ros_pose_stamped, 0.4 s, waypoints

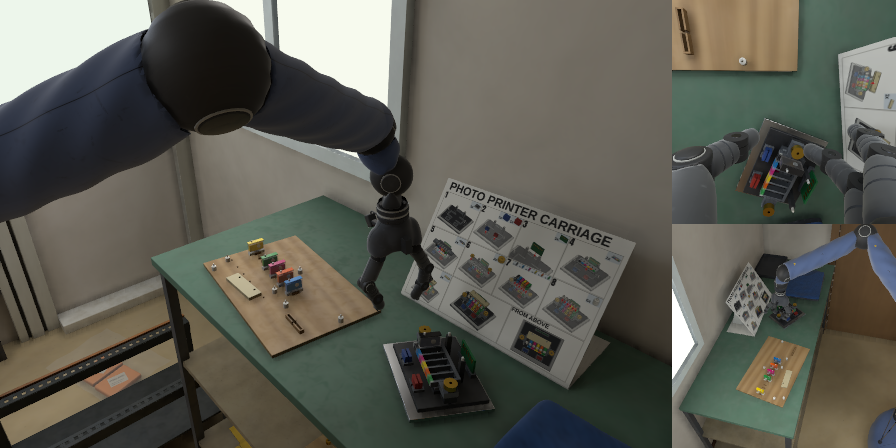R 7 -1051 126, -1 -9 -100, 3 -100 9, 83, tips 0 -42 177, 15 90 178, -15 37 178. Base. Camera -692 -567 736, 79 -39 -47, -45 -89 -1
pose: {position: {x: 0.0073, y: -1.0505, z: 0.1262}, orientation: {x: 0.999, y: 0.017, z: -0.008, w: 0.043}}
gripper: {position: 0.0831}
thumb: {thumb_x: 0.0000, thumb_y: -0.0422, thumb_z: 0.1768}
index: {index_x: 0.0152, index_y: 0.0901, index_z: 0.1783}
middle: {middle_x: -0.0152, middle_y: 0.0367, middle_z: 0.1783}
base: {forward: 0.0000, left: 0.0000, turn_left: 0.000}

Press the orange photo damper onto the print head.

pose: {position: {x: 0.1597, y: -0.9859, z: 0.1290}, orientation: {x: 0.995, y: 0.097, z: 0.000, w: 0.026}}
thumb: {thumb_x: 0.0000, thumb_y: -0.0426, thumb_z: 0.1766}
index: {index_x: 0.0152, index_y: 0.0900, index_z: 0.1784}
middle: {middle_x: -0.0152, middle_y: 0.0374, middle_z: 0.1788}
